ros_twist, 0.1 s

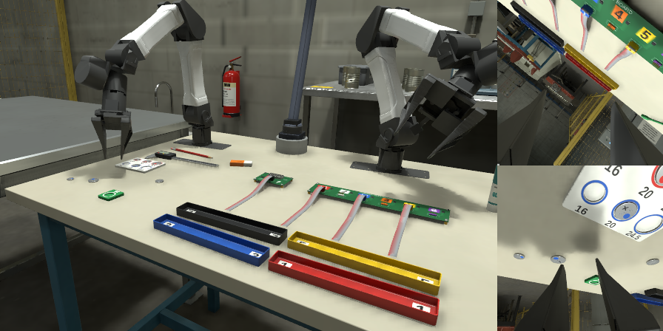R 416 -336 49, 44 25 -87, -63 77 -9, 35. L 291 350 135, 79 -38 -48, 12 86 -49, 75. Camera 1053 342 304, -86 -40 -31, -43 90 1

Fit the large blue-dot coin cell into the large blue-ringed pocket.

right_twist: {linear: {x: 0.120, y: -0.020, z: -0.003}, angular: {x: -0.17, y: 0.23, z: 1.10}}
right_gripper: {position: 0.035}
left_twist: {linear: {x: 0.000, y: 0.000, z: 0.000}, angular: {x: 0.00, y: 0.00, z: 0.00}}
left_gripper: {position: 0.075}
